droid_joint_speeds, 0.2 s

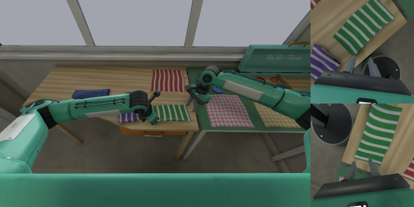R joints 66 48 -78 102 86 -82 -68, 542 -205 832, -13 20 -97, 86 51 -1, 40. L joints 60 29 -82 118 53 -80 35, 469 11 822, 19 -24 -95, -78 -62 1, 39. Torso joints 612. Base. Head 0 52. Camera 130 -1 1396, 61 0 -79, 0 -100 0

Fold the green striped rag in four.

[0.09, -0.26, -0.02, -0.35, 0.07, -0.18, -0.70, 0.64, -0.06, -0.13, 0.06, -0.04, -0.13, -0.19, 0.52, 0.64, 0.000, 0.000, 0.000, 0.00, 0.00, 0.00]
